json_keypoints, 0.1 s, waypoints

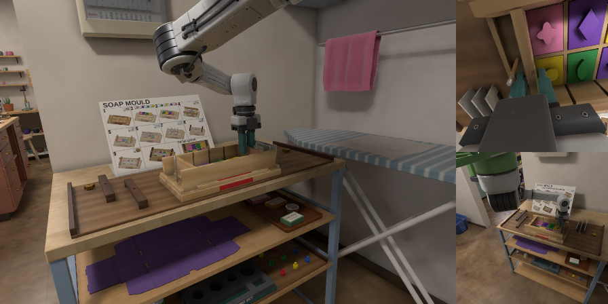R 779 -111 921, 0 0 -100, 0 100 0, 22. Base. Camera 25 407 1162, 83 -49 -26, -51 -86 -5
{"arm": {"points": [779.1, -111.5, 1040.8, 778.8, -132.5, 920.8, 778.6, -90.2, 920.9]}, "base": [0.0, 0.0, 0.000]}

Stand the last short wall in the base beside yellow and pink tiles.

{"arm": {"points": [779.6, -109.1, 1041.3, 779.6, -132.3, 921.6, 779.4, -89.1, 921.0]}, "base": [0.0, 0.1, 0.000]}
